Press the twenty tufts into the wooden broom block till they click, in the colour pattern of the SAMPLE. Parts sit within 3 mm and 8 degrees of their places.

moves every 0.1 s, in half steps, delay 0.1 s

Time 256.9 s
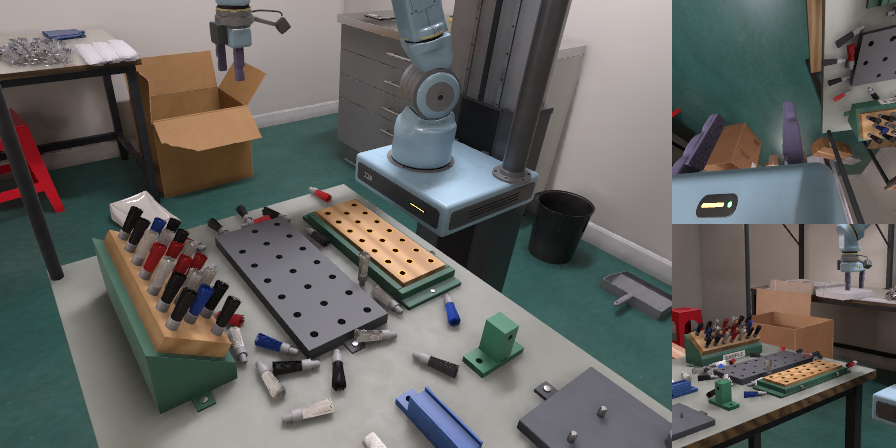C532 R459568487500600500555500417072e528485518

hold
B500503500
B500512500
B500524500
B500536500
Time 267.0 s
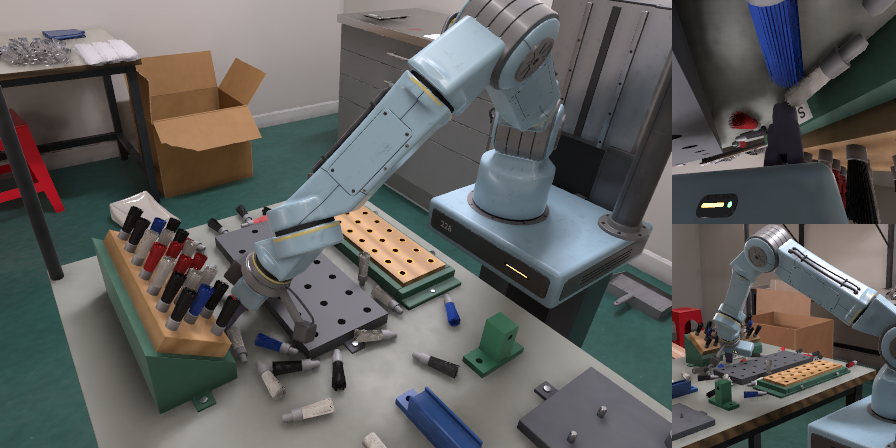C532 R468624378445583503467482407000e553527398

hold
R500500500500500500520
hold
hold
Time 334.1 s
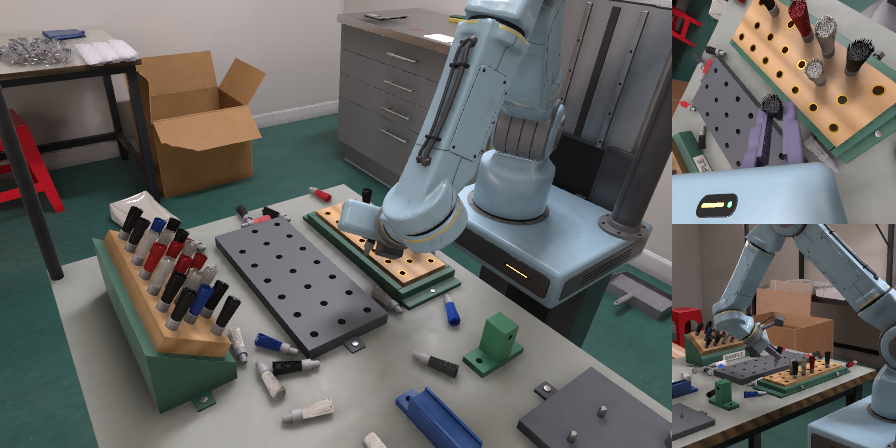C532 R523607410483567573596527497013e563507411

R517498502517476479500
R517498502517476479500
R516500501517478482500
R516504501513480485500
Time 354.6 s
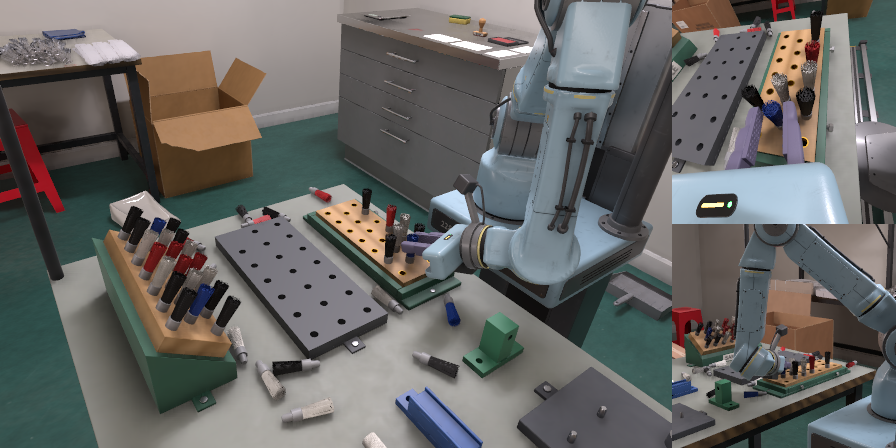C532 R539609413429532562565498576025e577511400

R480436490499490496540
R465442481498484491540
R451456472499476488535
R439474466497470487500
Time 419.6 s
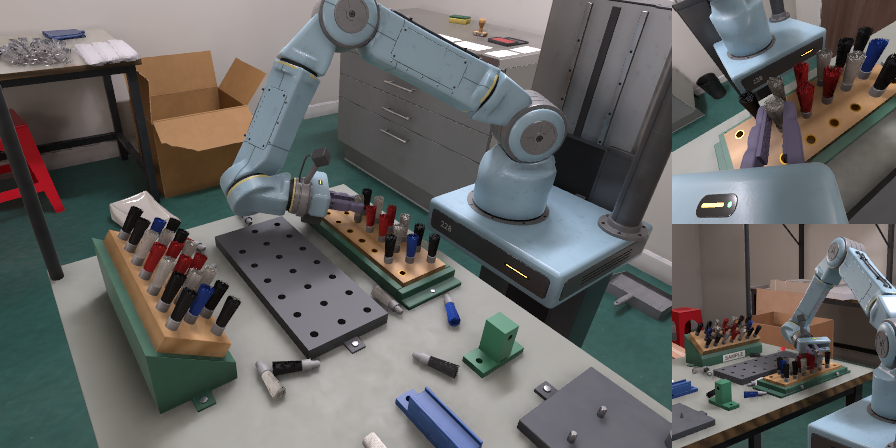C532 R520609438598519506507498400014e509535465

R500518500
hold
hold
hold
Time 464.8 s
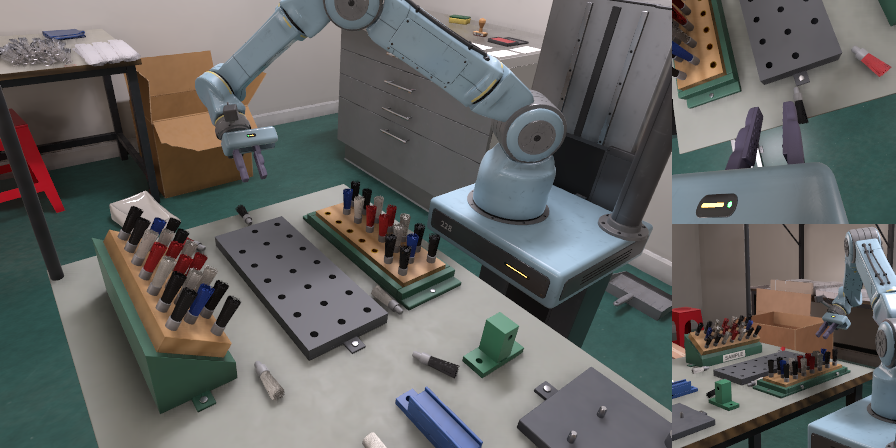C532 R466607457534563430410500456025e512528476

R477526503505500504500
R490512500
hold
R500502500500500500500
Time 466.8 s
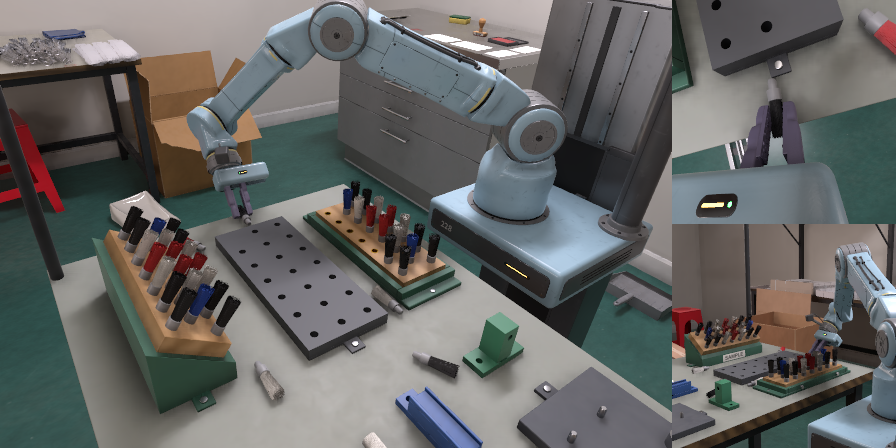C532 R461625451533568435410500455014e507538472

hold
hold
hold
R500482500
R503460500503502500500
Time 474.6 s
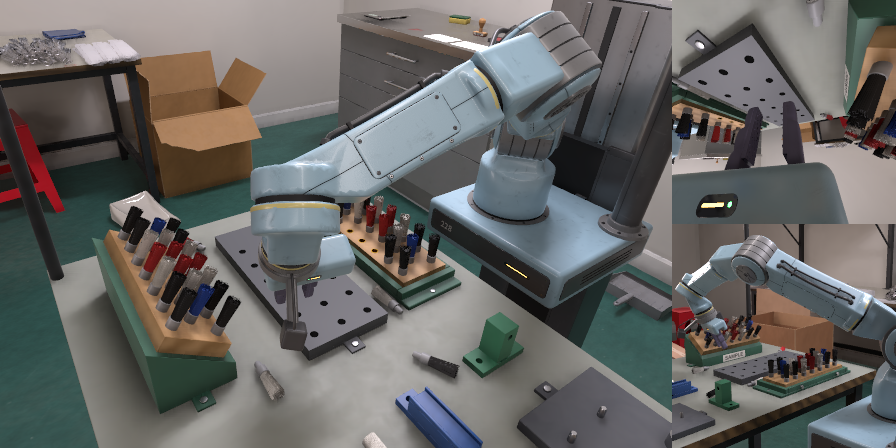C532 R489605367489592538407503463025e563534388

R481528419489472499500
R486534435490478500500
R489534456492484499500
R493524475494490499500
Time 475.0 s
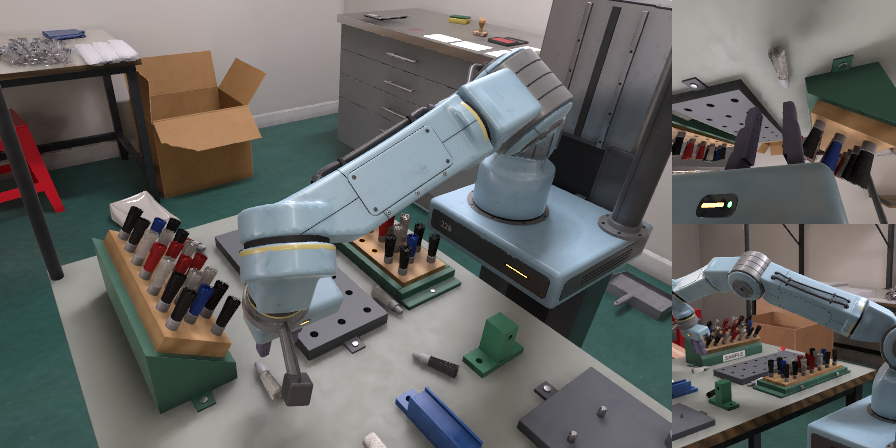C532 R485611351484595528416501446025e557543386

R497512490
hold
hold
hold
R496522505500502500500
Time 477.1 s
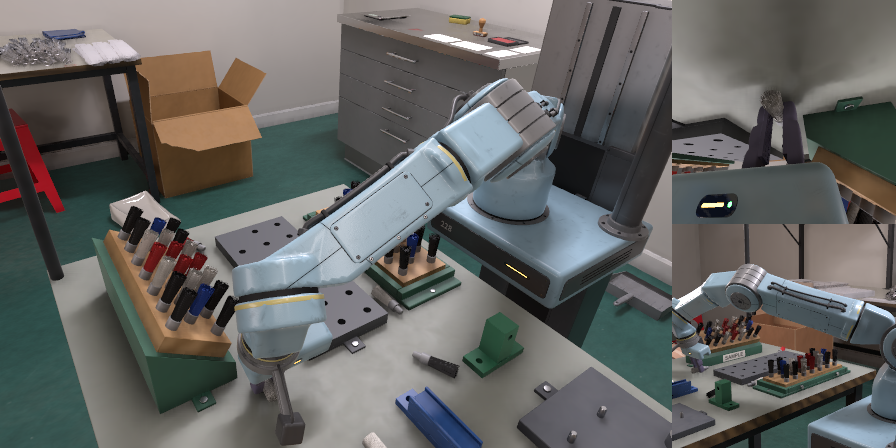C532 R483625351483595526416501445013e554551384

R502460503500498497500
R509442511498494491500
R513440520496490485500
R518444529496484478500
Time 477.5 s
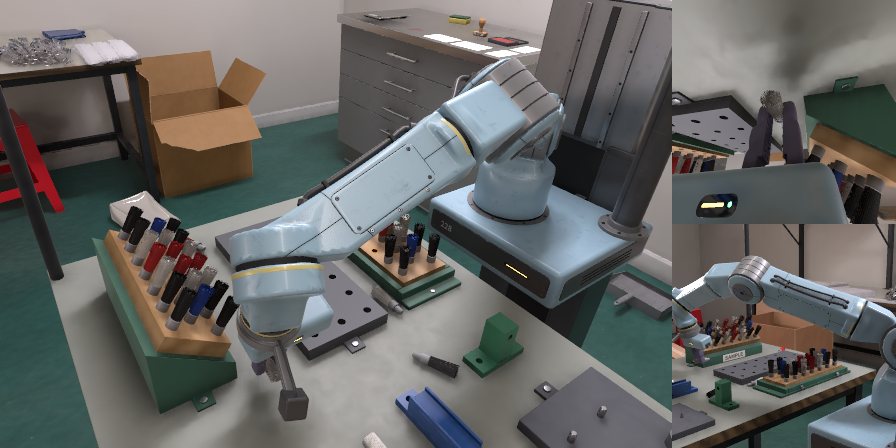C532 R484618352486596525418503443013e554546386

R522452536495480474500
R525470539494478469500
R527484542494478469500
R526496540494478469500
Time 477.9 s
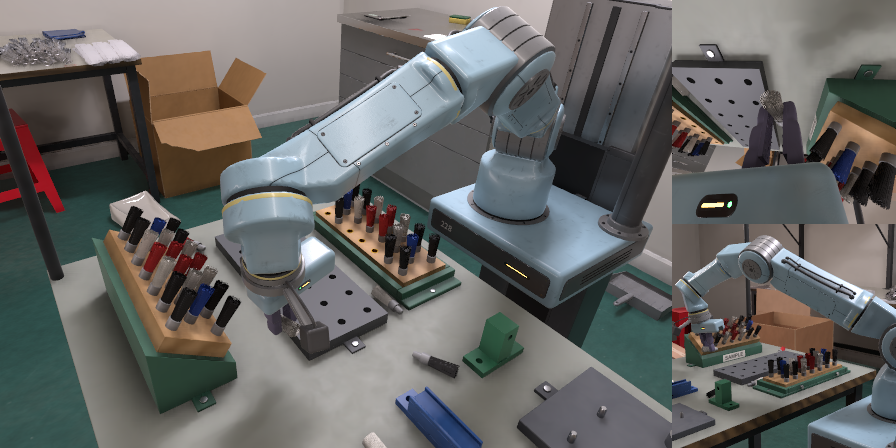C532 R489608360501598520428515432013e552534394

R528498539494478469500
R525500539494478469500
R528500539494478469500
R526500540495478471500
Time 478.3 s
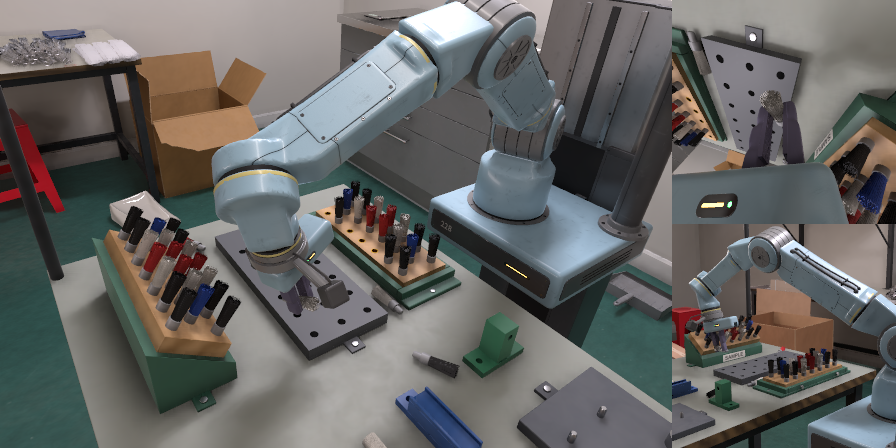C532 R495607369522596517447527419013e548528401

R526502540495478471500
R526500540494478469500
R526500540494478469500
R528500539494478469500
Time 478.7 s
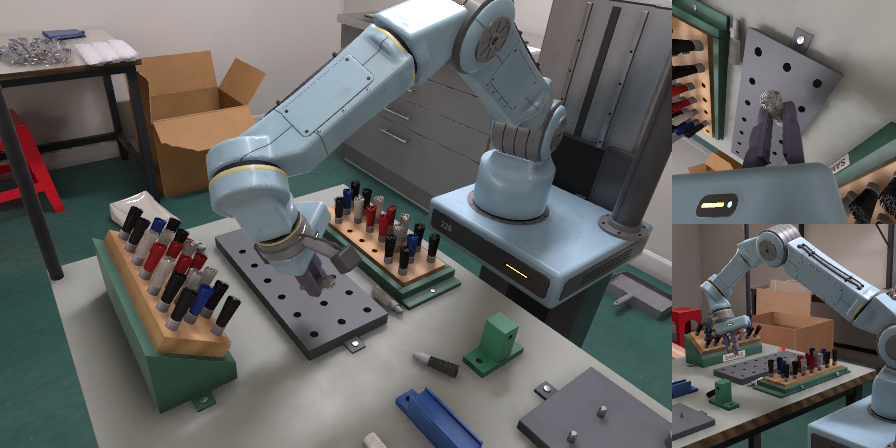C532 R501607378540590518469532411013e543525407

R528500539494478469500
R527498542494476469500
R526500540495478471500
R526500540495478471500
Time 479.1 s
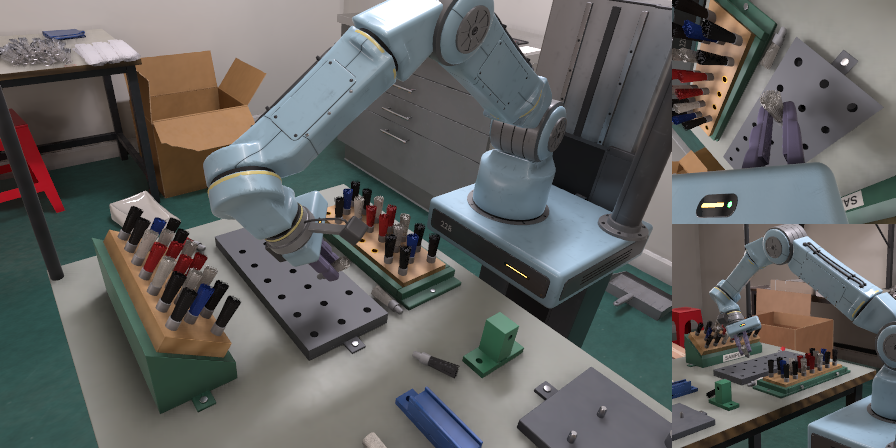C532 R507607387556580522492532406013e539524412

R526500540494478469500
R526500540494478469500
R527500542494478469500
R527498542494476469500
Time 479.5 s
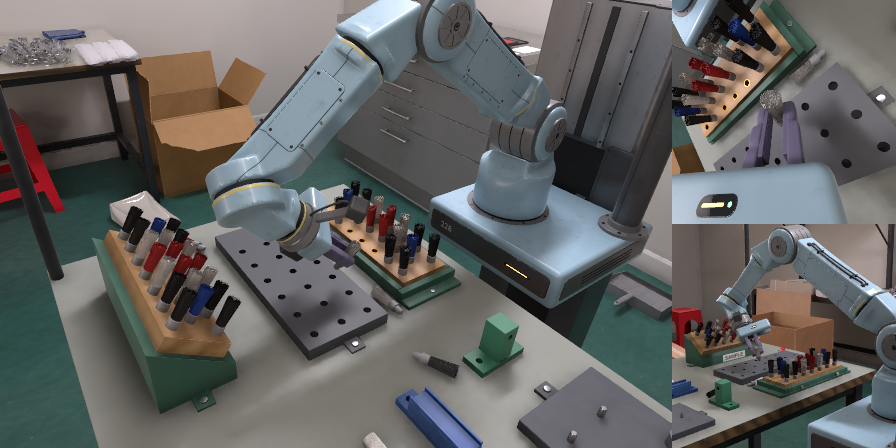C532 R512607395568568528511528405013e534525416

R525498542495478471500
R526500540495478471500
R526500540494478469500
R526498540494478469500
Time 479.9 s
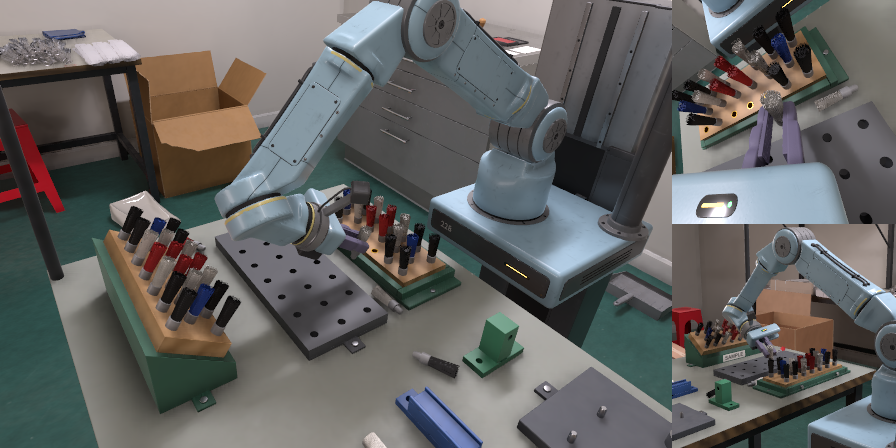C532 R519607405577551538535517408013e530526420

R525498542494478472500
R522500539495480474500
R520502533496482478500
R514506522497486482500
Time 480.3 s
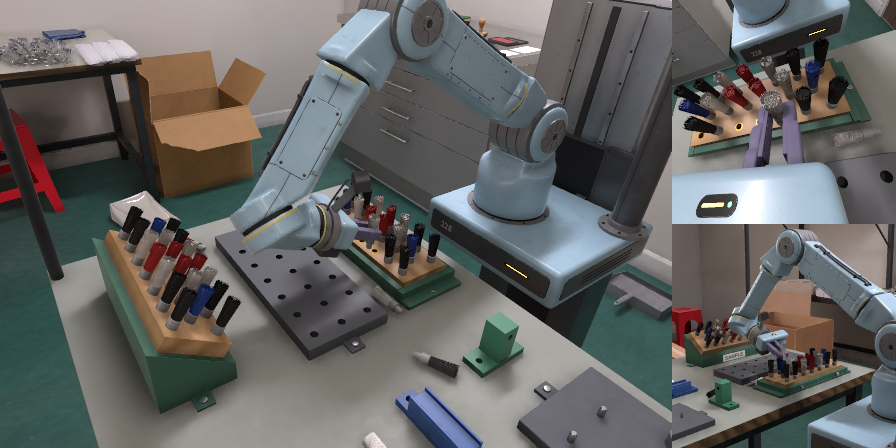C532 R524607413579537549551503414013e527527423

R509510515499492488500
hold
R501502502500498500500
hold
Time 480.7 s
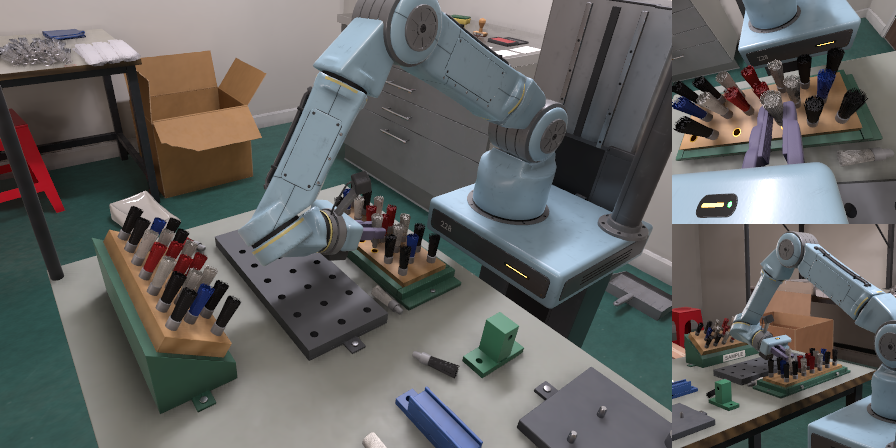C532 R526608416579532552556499417013e525529423

hold
R500504500
R500508500
R500512500
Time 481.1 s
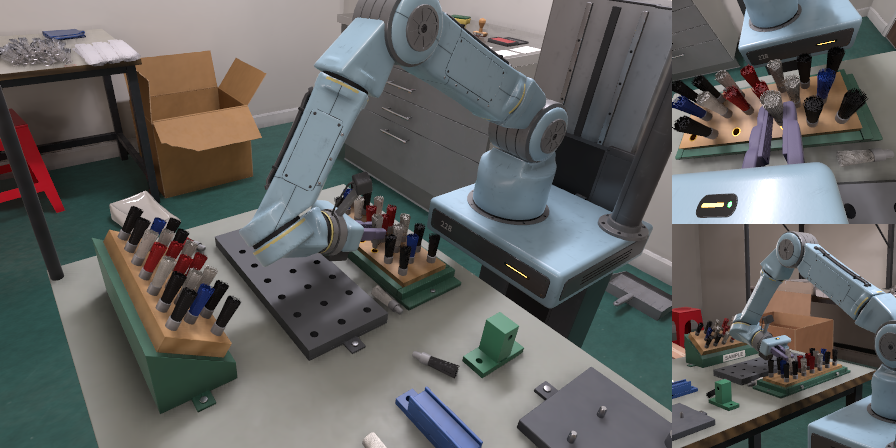C532 R526609416579532553556499417013e526529423

R500512500
R500514500
R500518500
R500522500
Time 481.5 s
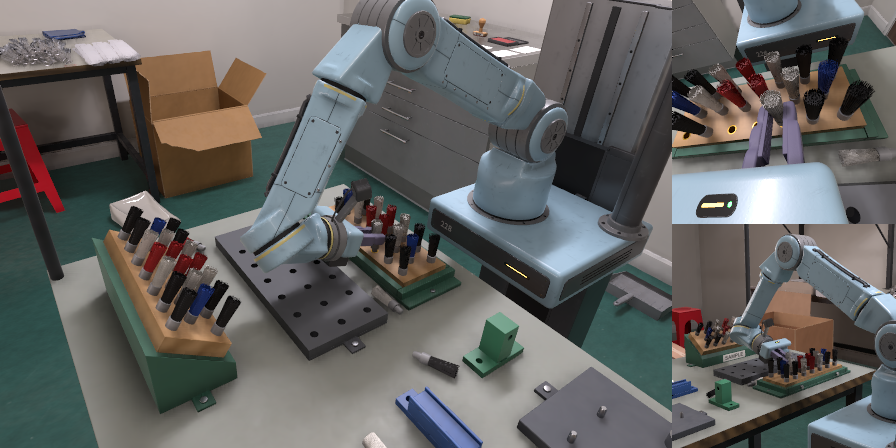C532 R526612416579532553556499417013e525531422

R500524500
R500520500
R500520500497500500500
hold
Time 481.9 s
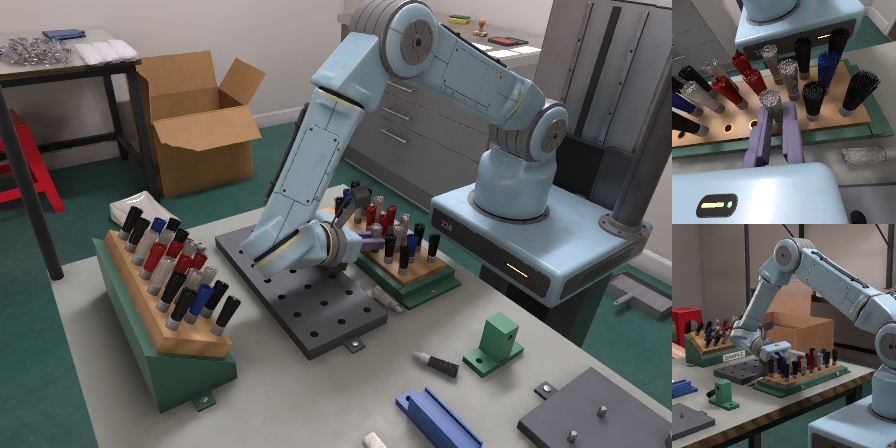C532 R526613416579531553556500417013e524533422

hold
R500508500
R500500500
R500498500
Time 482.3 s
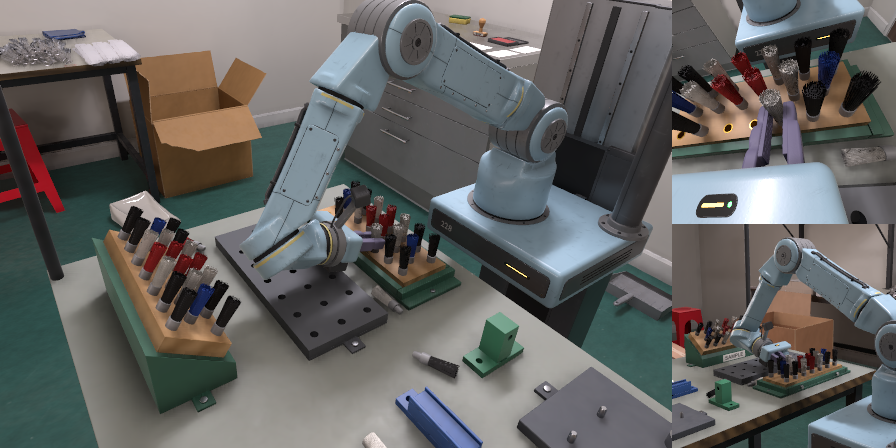C532 R526613416579531553556499417013e524533422

hold
hold
R500498500497500500512
hold
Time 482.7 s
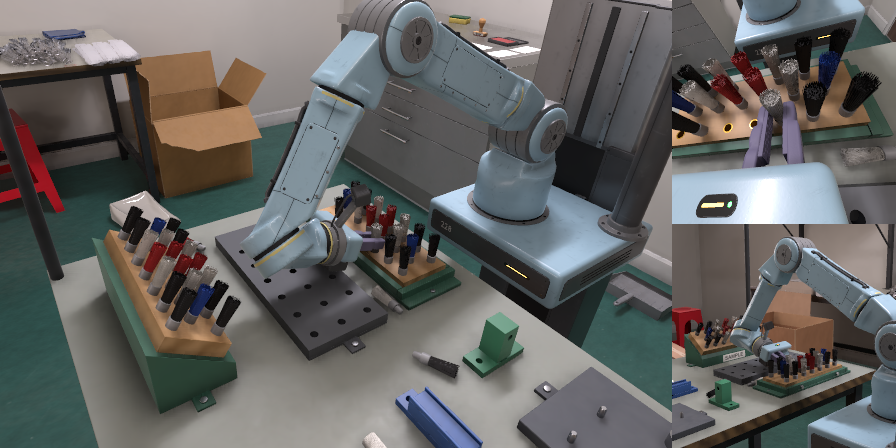C532 R526613416579532553556499417013e524533422

hold
hold
R500498500
R504494495503500500500
R504480495503500500540
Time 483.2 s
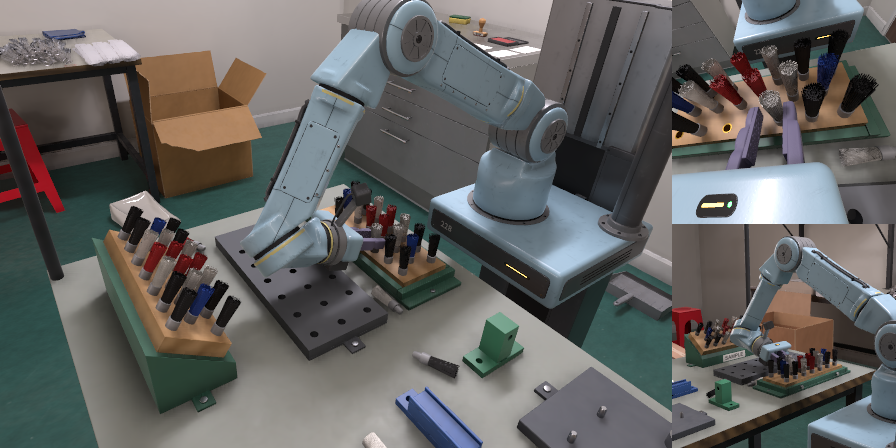C532 R526613416579532552556498417025e524532422

R502466496500500500540
R502454499500500500540
R500448497498500501534
R501454492496500505500
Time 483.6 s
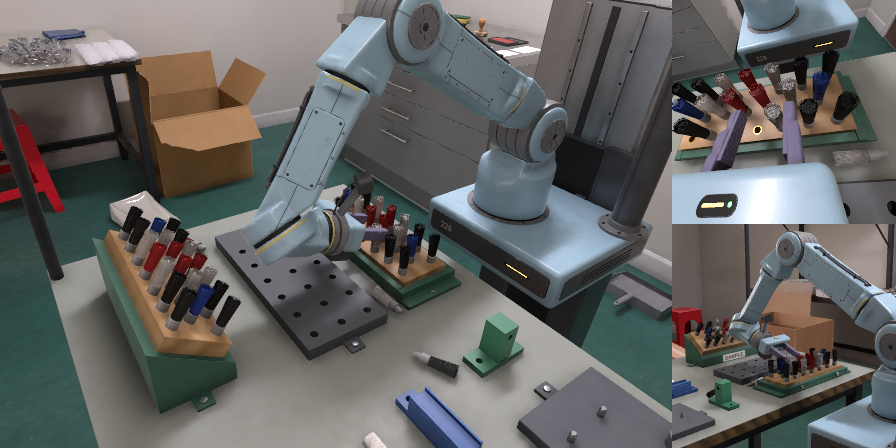C532 R527606415579532552556499417052e526528423

R503466485491500512500
R504480476487500520500
R506490468484500525500
R505498464481500527500
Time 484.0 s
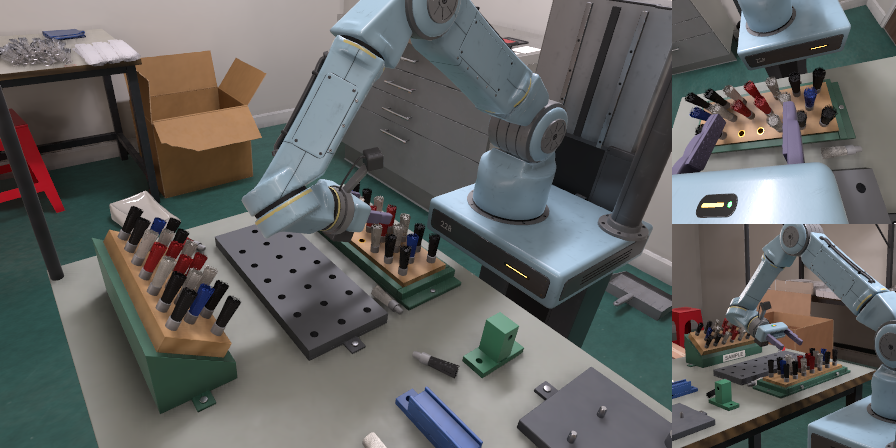C532 R527599412577540551556499417072e532520425

R505502461480500530500
R506500462480500530500
R505500461480500530500
R506500462479500529500
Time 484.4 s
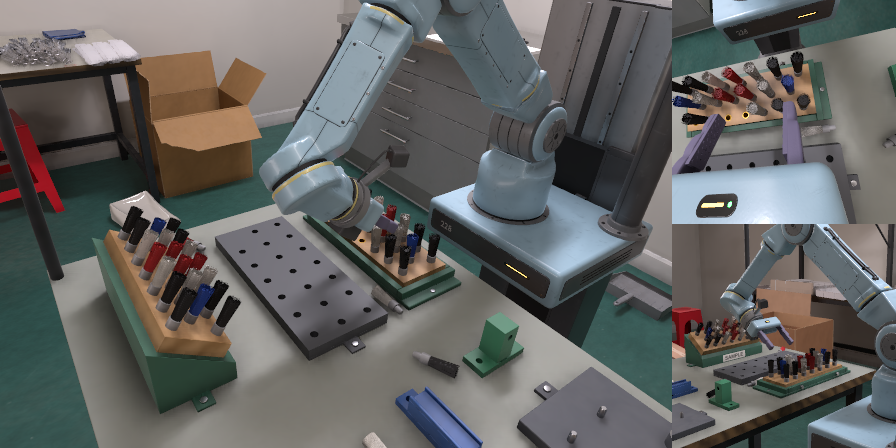C532 R528598404564564543556499417072e540512425

R506500462479500529500
R506504462480500530500
R504508462480500530500
R505518461480498530500
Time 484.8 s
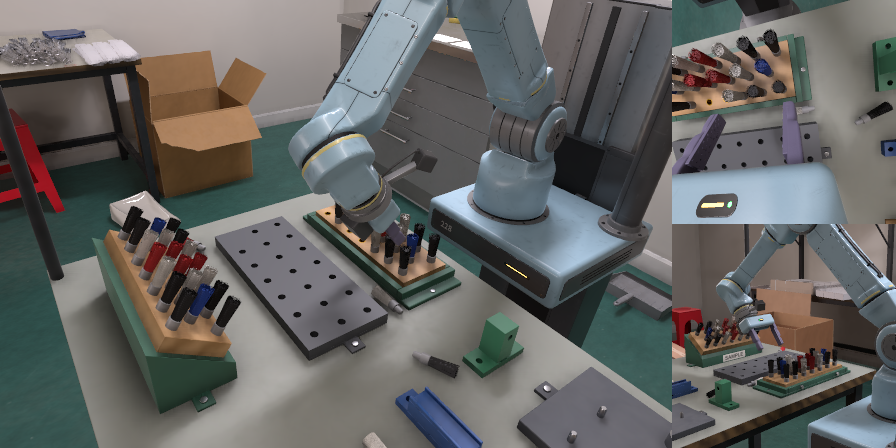C532 R530599396548582532556499417072e549505425

R505532464480498530500
R506542465481500527500
R504542469483500523500
R503540475487500520500
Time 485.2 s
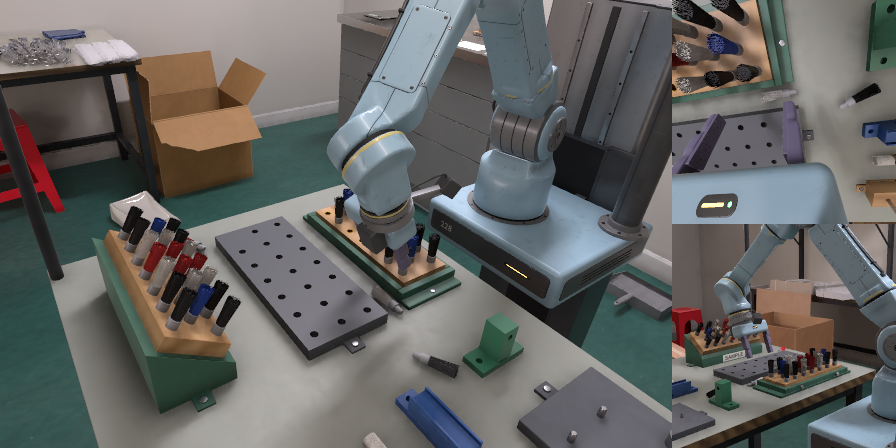C532 R531605387528594520557500418072e555502424

R501536482491500515500
R500524490493500508500
R500510497
R502502499
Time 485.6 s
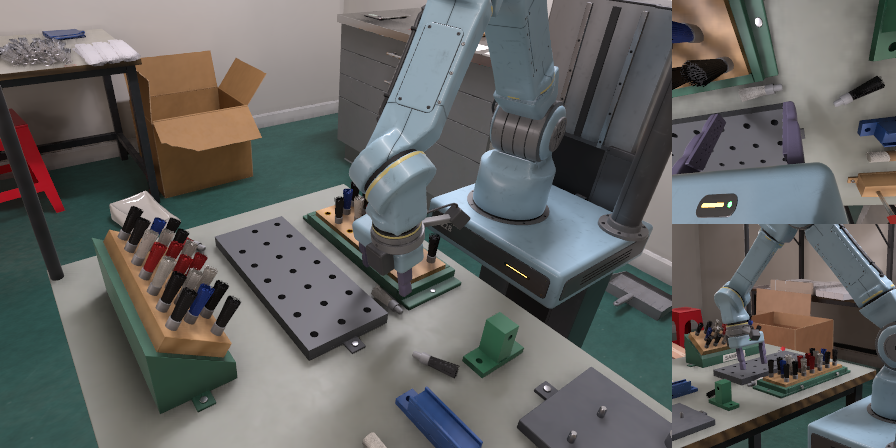C532 R531613383518598513557500418072e556503422

hold
hold
R502522503501502502500
R505542506
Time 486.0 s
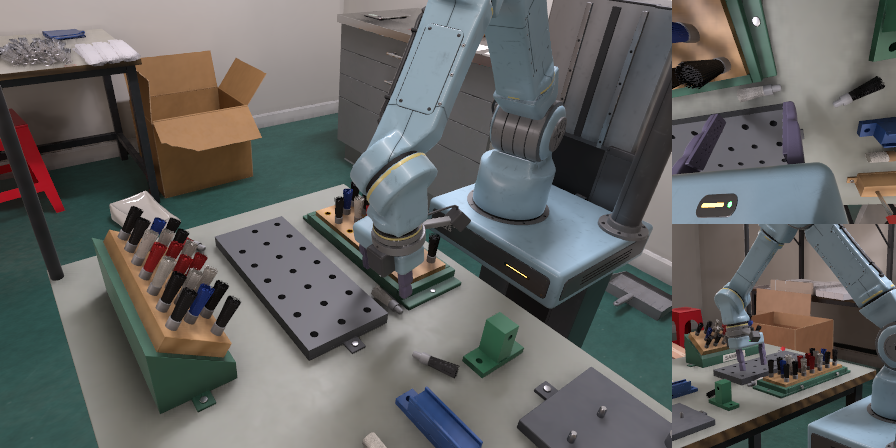C532 R531613383518598512557500418072e556503421

R506544505500502500500
R505536504
R504532502
R501526502
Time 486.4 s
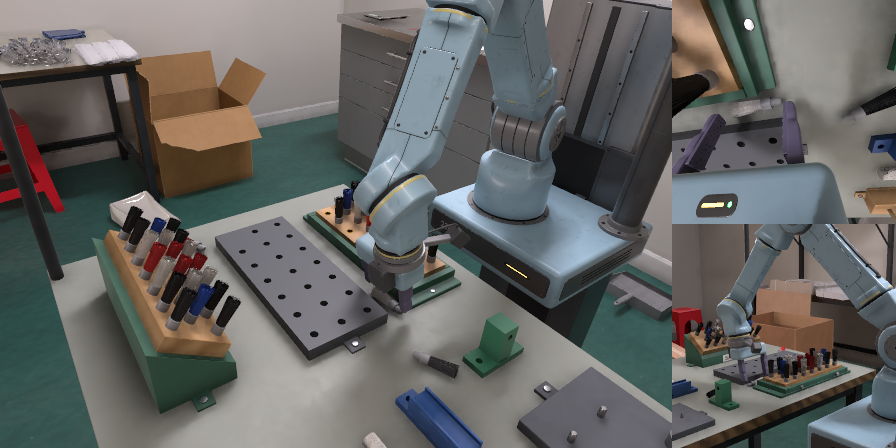C532 R532621384517598512556500417072e554507418

R501516502
hold
hold
R500500500500500500486
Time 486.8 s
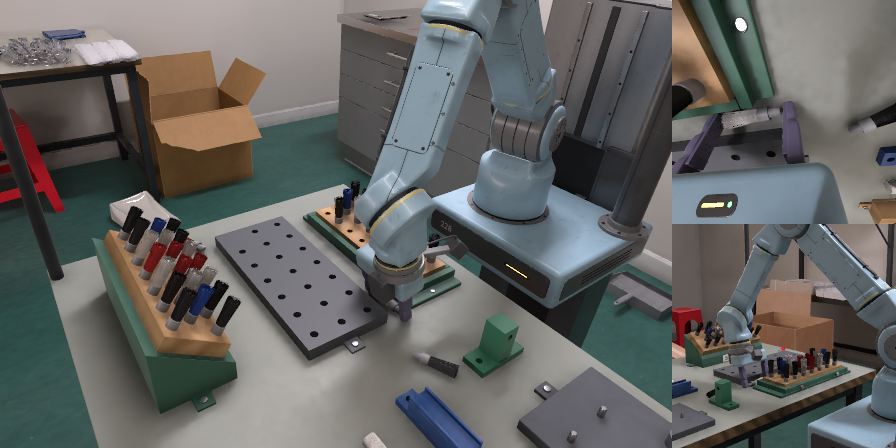C532 R533625384517598512556500417072e552509416

hold
hold
hold
hold
hold
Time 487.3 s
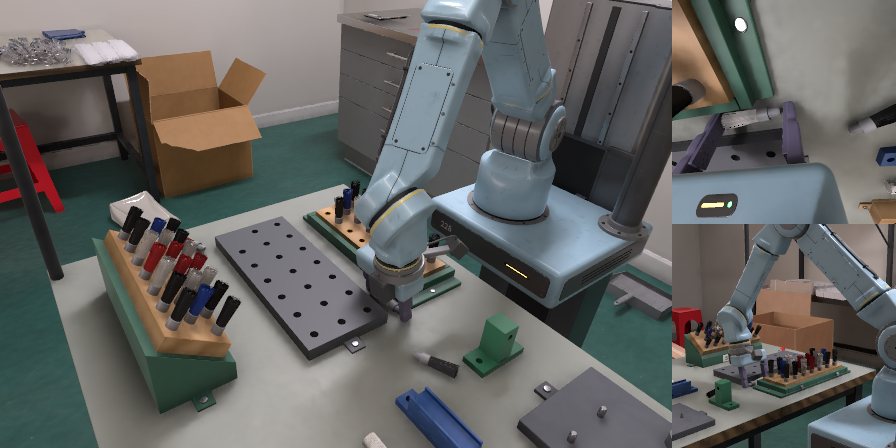C532 R533625384517598512556500417069e552509416

hold
hold
R500500500500500500495
hold
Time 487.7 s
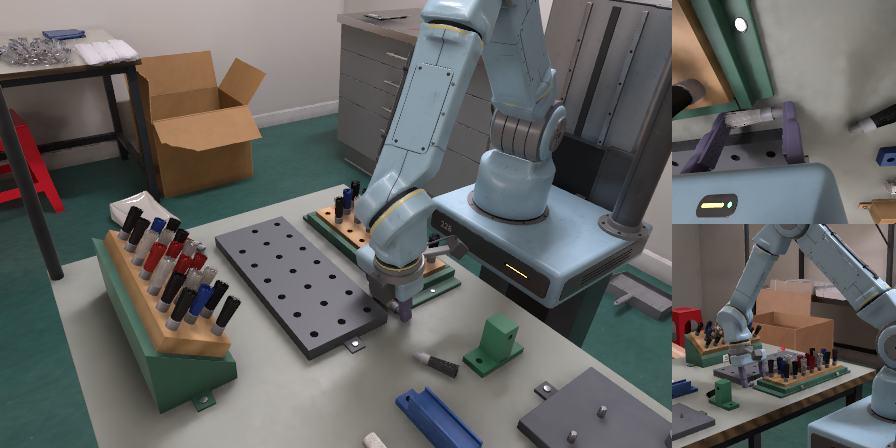C532 R533625384517598512556500417061e552509416

hold
R497484500
R493468500500504500500
R481464502500510500500
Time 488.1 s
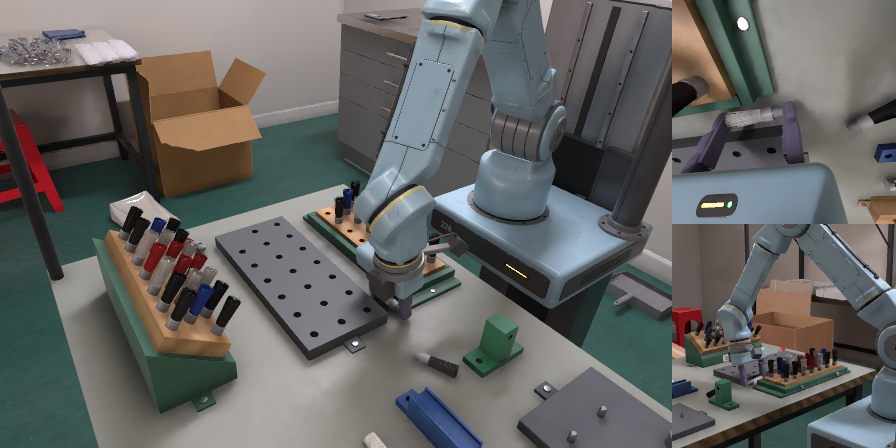C532 R532623384517598512556500417061e553508417

R467472503500518500500
R450480503500528500500
R440490504500534500500
R432498504500538500500
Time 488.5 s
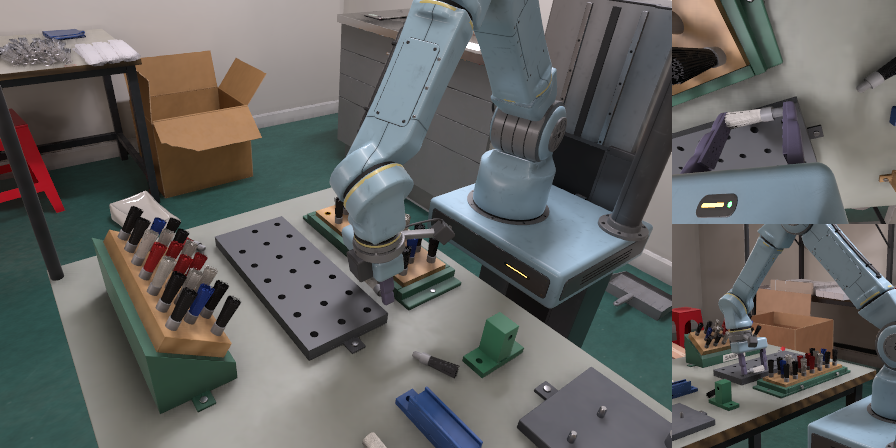C532 R526618385519598510544500410061e552506420

R431500502500538500500
R438502505500534500500
R445504504498530501500
R462508504498520501500
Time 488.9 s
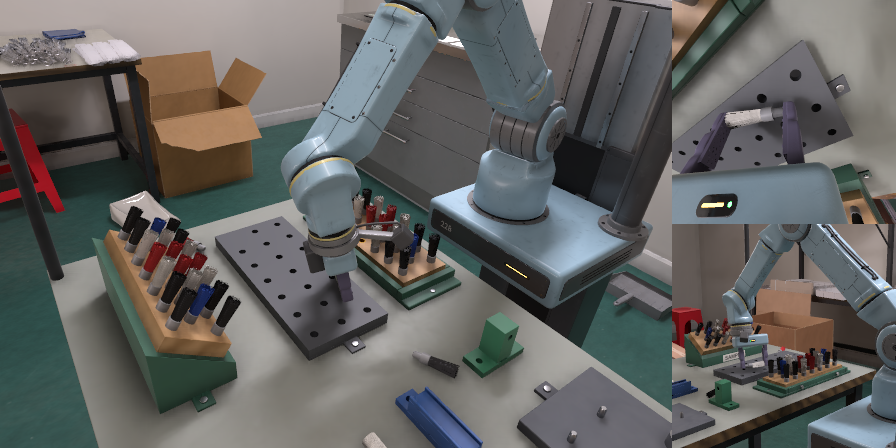C532 R511617386521598505518501402061e545510421

R476512501500514500500
R487512500
R496510501
R500506500
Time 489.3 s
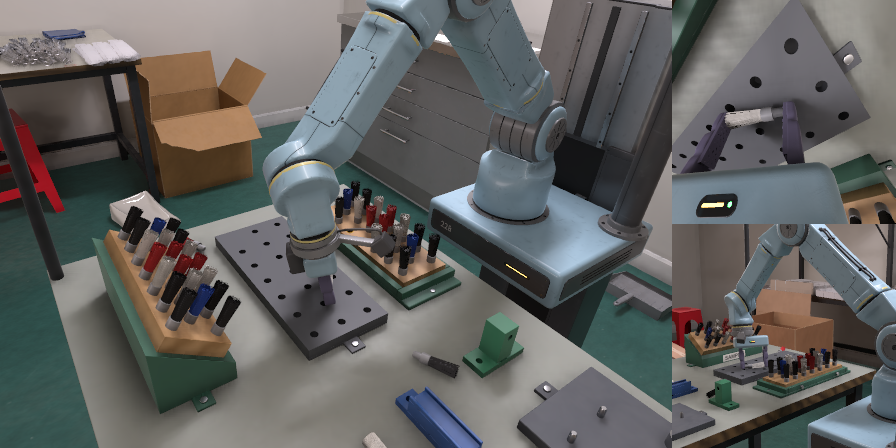C532 R505620386521598502507500400061e542513421

hold
hold
R500500500500500500511
hold
hold
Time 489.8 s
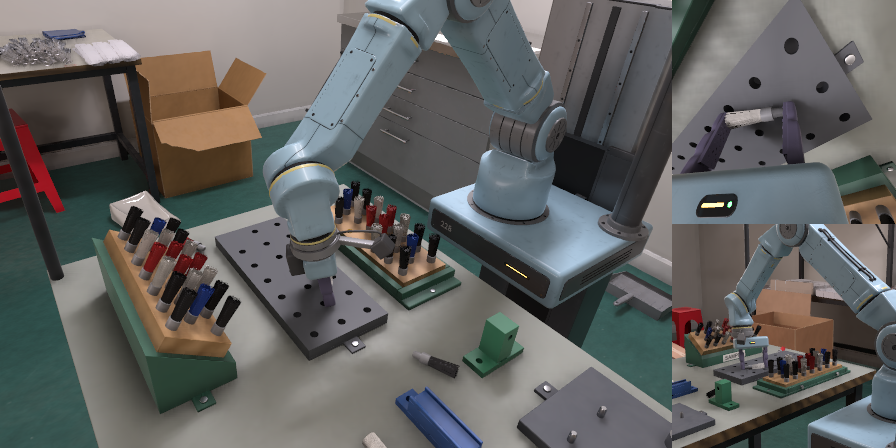C532 R505620386521598502507500400062e542514421

hold
hold
R502494496
R502488493
R502472496497492502500
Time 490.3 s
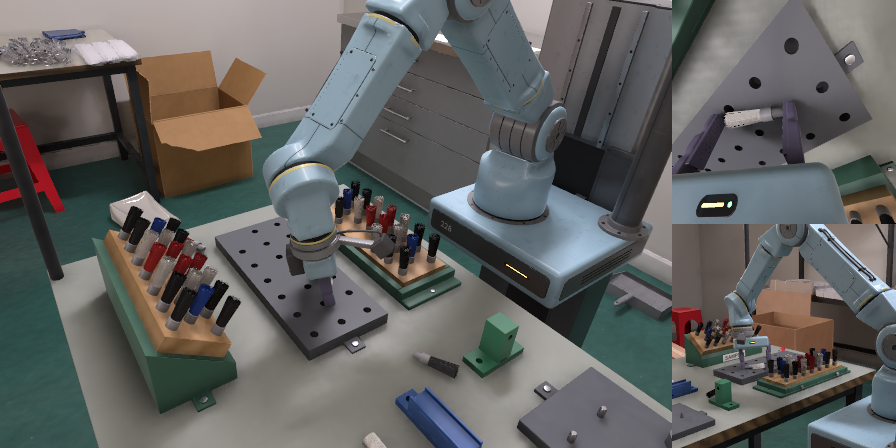C532 R505620386521598502507500400072e542513421

R500458503494482505500
R502450509490474507500
R502452509489470509500
R502462509489466511500
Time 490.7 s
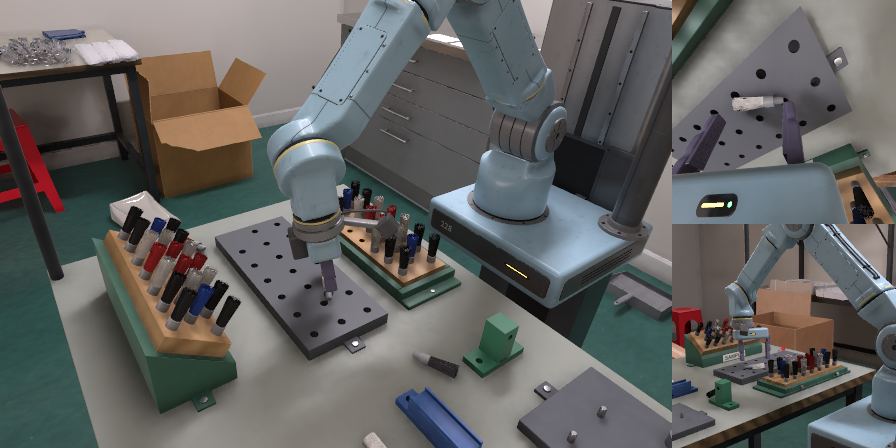C532 R506612386517598500519497402072e545508425

R500478510489464511460
R502490509487464510460
R503496510487466510460
R503498510487466510464
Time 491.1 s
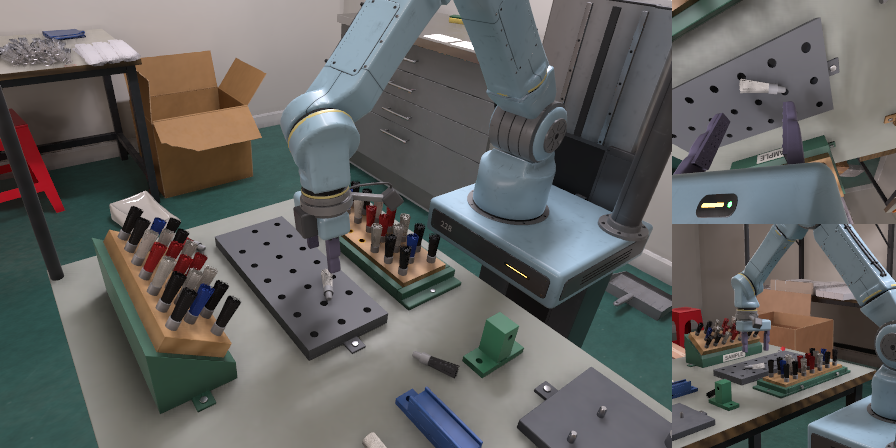C532 R506606388511599495541491409067e548502431

R500500510487466510500
R500500510487466513500
R501500512487466513500
R503500510487466510500
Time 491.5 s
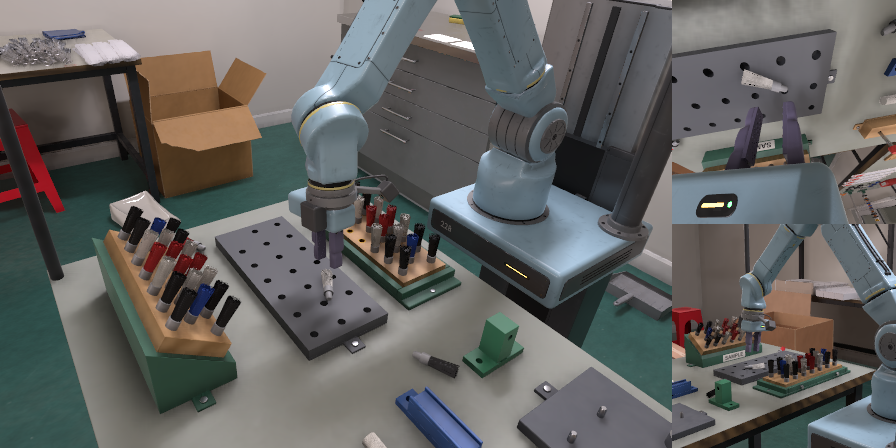C532 R506606390506599488564487424025e548500438

R500500510487466510500
R500500510489466511500
R501500512489466511500
R501500512487464510500
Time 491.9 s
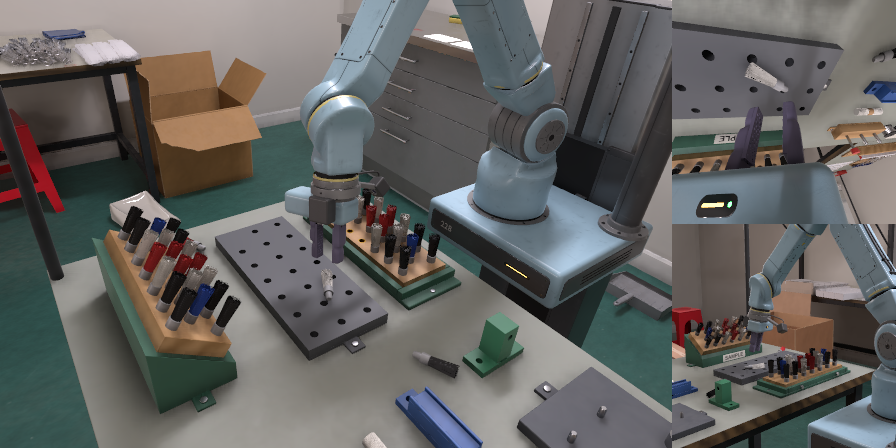C532 R506606392502598479582487445025e546498445

R501500512487464510500
R500500510487466510500
R500500510487466510500
R501500512487466510500
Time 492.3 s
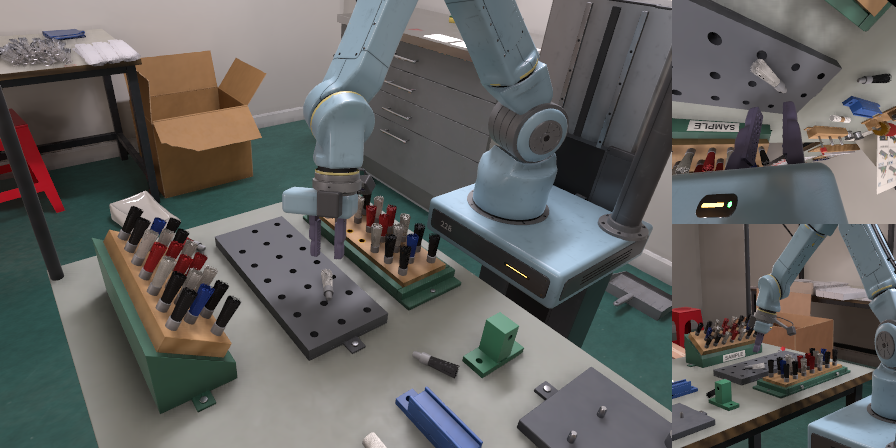C532 R507606395501595470596490473025e543498453

R501502512487466510500
R500502510489470509500
R499504508490474507500
R499508506492480506500
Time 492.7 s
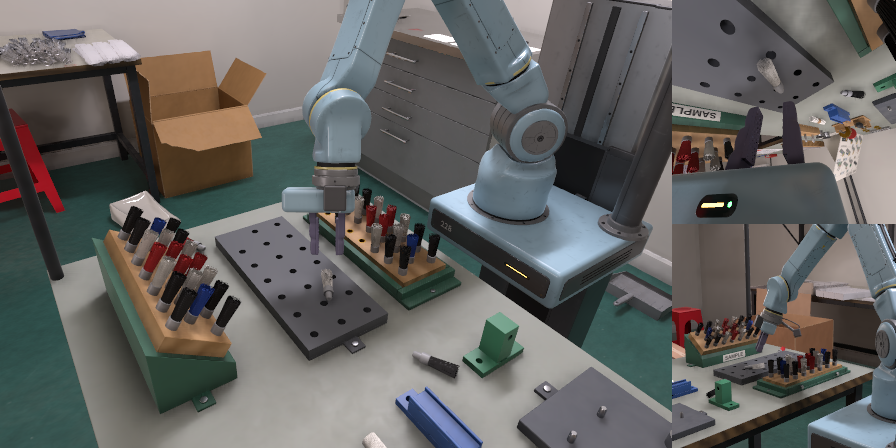C532 R507606397503592461600496498025e538500463

R501512504495488504500
R501508502497494502500
R500504500
hold
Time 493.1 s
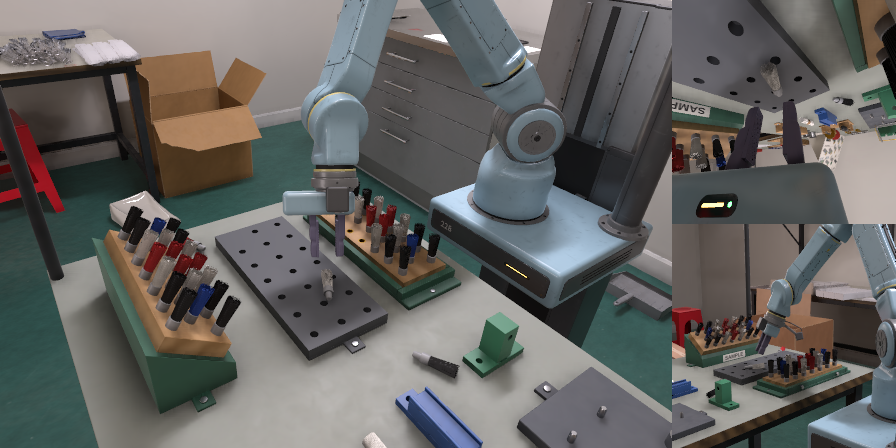C532 R507608398504591458600500509025e535502467

hold
R501520494502502499500
R500540487502504499500
R499544483
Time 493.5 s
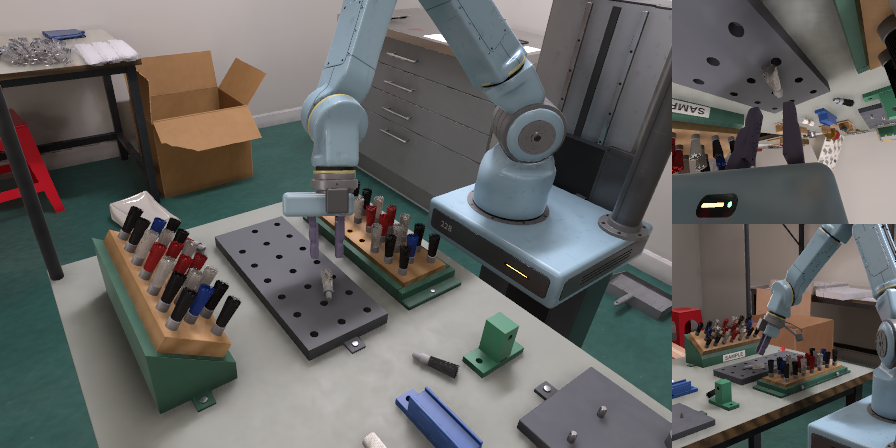C532 R507610398504591458600500509025e534503466

R502536486
R503530490
R501528494
R500518497
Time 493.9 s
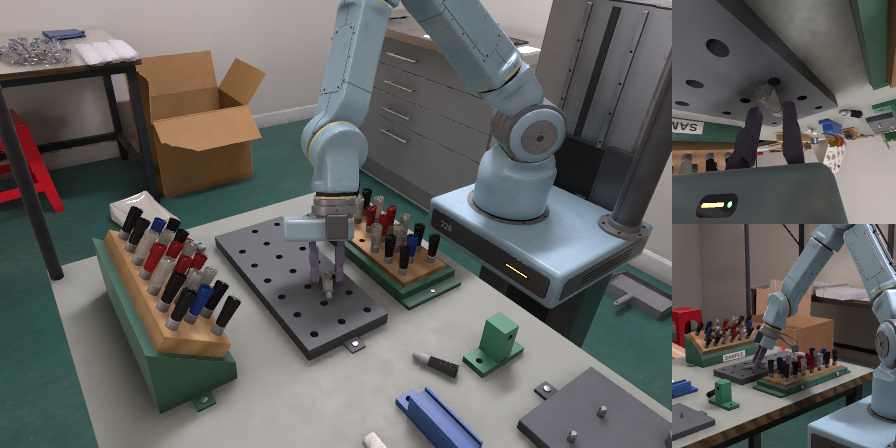C532 R507618395504591458600499508025e529508462

hold
hold
R499504498500500500490
R499504498500500500475
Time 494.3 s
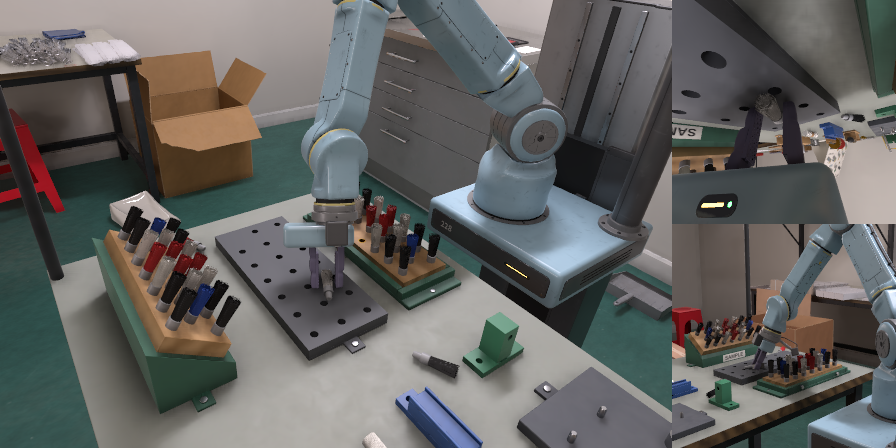C532 R507620395503591458600500507025e528509461

hold
hold
hold
hold
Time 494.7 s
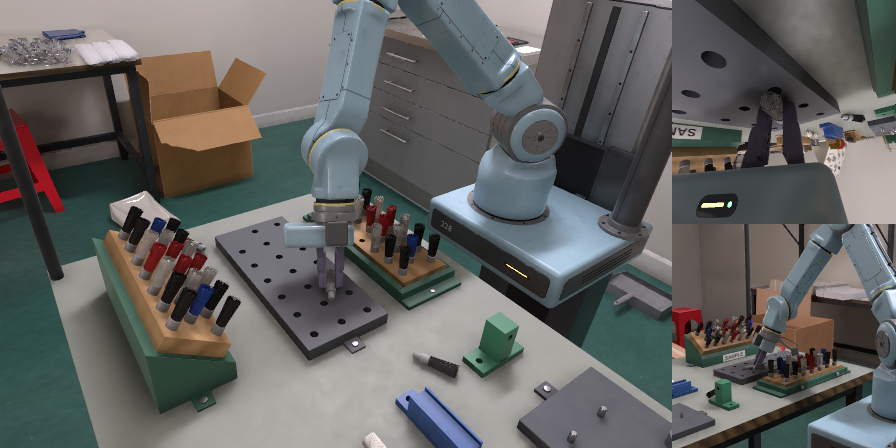C532 R507620395503591458600500508013e528509461

hold
hold
R500482500
R500460503503500500500
